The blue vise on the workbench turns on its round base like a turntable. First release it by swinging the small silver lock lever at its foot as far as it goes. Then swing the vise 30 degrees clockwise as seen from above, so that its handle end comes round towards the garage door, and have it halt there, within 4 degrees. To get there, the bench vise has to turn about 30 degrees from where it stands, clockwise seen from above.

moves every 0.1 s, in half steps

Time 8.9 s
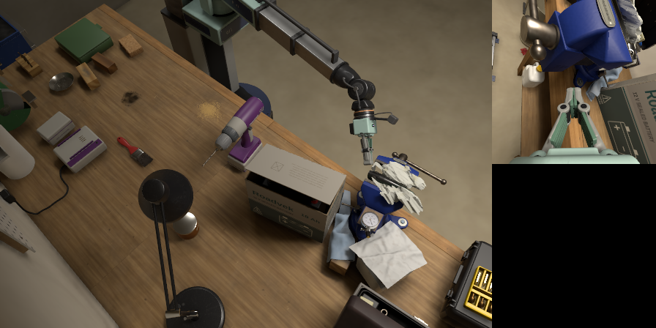C559 R572790423505551414446429455000e552761492

R572500463494484519500
R560500466
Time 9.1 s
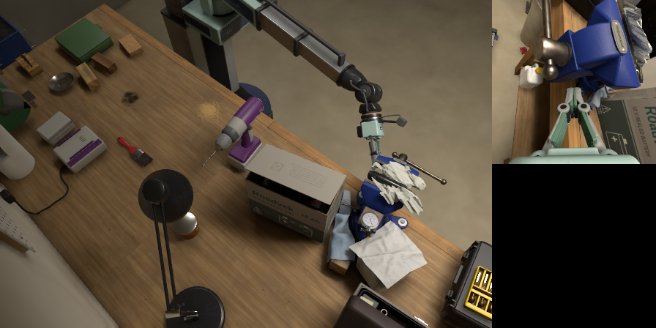C559 R577790420506550414452426453000e557761489

R551500471
R547500476
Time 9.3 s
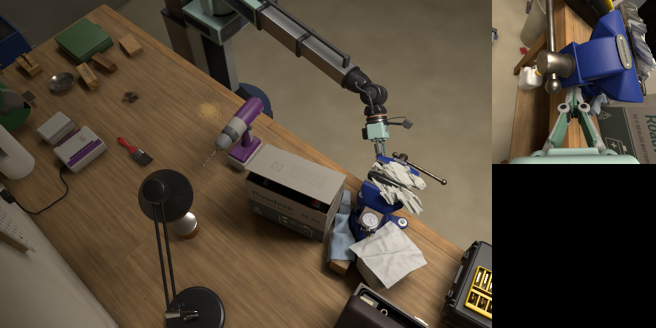C559 R580790418506550414453425453000e561761487

R548504478
R552510479
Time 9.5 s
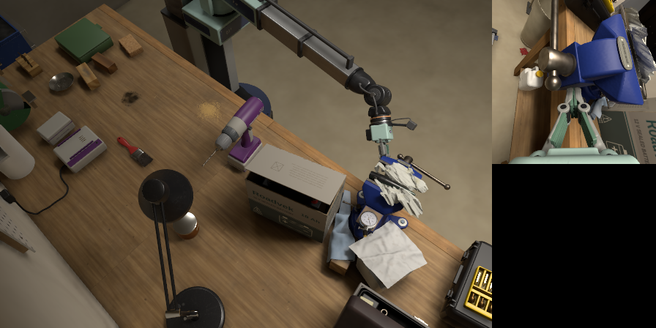C559 R583790416506550414453425453000e564761485

R550514483
R545520490
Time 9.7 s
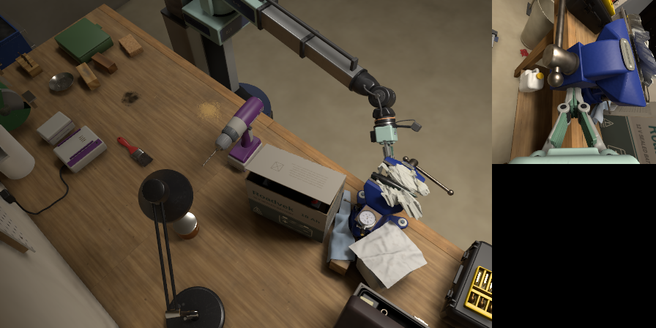C559 R587791415506550414453425453000e567762484

R533518494
R522512495
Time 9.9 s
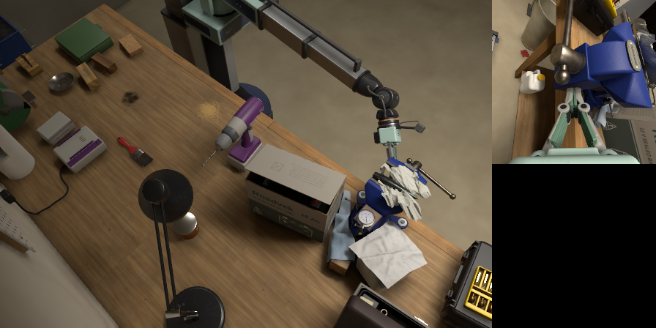C559 R589792415506550413453425454000e570763483

hold
hold
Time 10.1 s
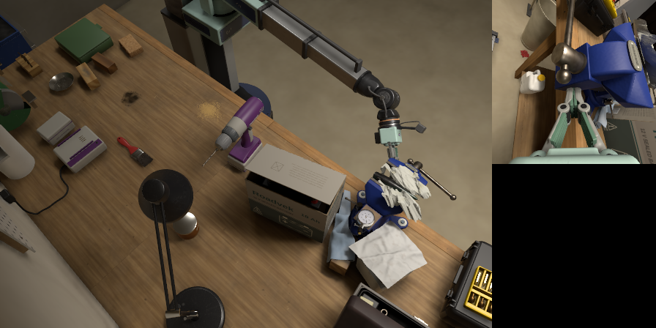C559 R590792415506550413453425454000e570763483

hold
R481496507497502510500
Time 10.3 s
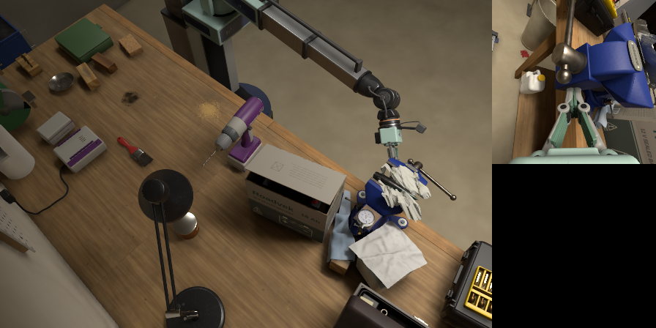C559 R590792415506550413453425454000e570764483

R452486516495508523516
R422476518494514533500
